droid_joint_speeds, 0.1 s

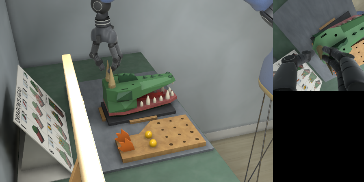R joints 133 19 -141 93 -55 39 7, 842 -172 226, -1 -1 -100, -87 50 0, 21, tips 0 -22 177, 15 21 178, -15 21 178. Torso joints 635. Base. Camera 870 1090 809, -10 -87 -49, -99 13 -3

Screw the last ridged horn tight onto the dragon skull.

[0.14, -0.16, -0.30, 0.03, 0.37, 0.13, -1.73, 0.86, 0.000, 0.000, 0.000, 0.000, 0.000, 0.000, 0.000, 0.000, 0.000, -0.001, 0.000, 0.000, 0.00]
